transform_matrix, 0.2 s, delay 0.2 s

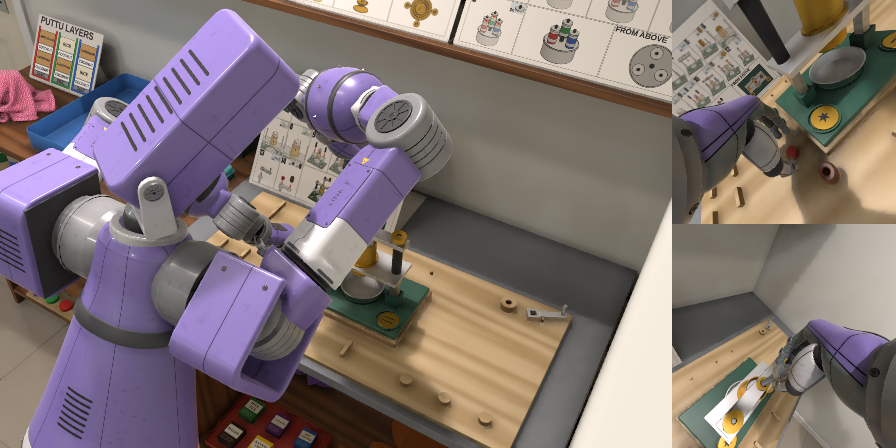R 489 -105 302, 0 0 -100, 28 -96 0, 21, tips 15 27 125, 24 62 125, 6 64 125, -11 43 55. L 448 57 49, 0 -1 -100, -96 28 0, 45, tips 15 -17 124, 24 -76 125, 6 -77 125, -10 -40 66. Base. Camera -414 -585 1100, 65 39 -65, 52 -85 1
right matrix: 0.960 0.281 0.003 0.489 0.281 -0.960 -0.004 -0.105 0.001 0.004 -1.000 0.302; gripper: 0.021; thumb: 0.015 0.027 0.125; index: 0.024 0.062 0.125; middle: 0.006 0.064 0.125; ring: -0.011 0.043 0.055
left matrix: -0.280 -0.960 -0.001 0.448 -0.960 0.280 -0.006 0.057 0.006 0.000 -1.000 0.049; gripper: 0.045; thumb: 0.015 -0.017 0.124; index: 0.024 -0.076 0.125; middle: 0.006 -0.077 0.125; ring: -0.010 -0.040 0.066
base: 0.000 0.000 0.000

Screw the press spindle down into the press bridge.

right matrix: 0.787 0.616 -0.001 0.488 0.616 -0.787 0.002 -0.105 0.000 -0.002 -1.000 0.302; gripper: 0.027; thumb: 0.014 0.024 0.125; index: 0.024 0.065 0.125; middle: 0.006 0.068 0.125
left matrix: -0.280 -0.960 -0.001 0.448 -0.960 0.280 -0.005 0.057 0.005 -0.001 -1.000 0.049; gripper: 0.044; thumb: 0.016 -0.016 0.124; index: 0.024 -0.075 0.125
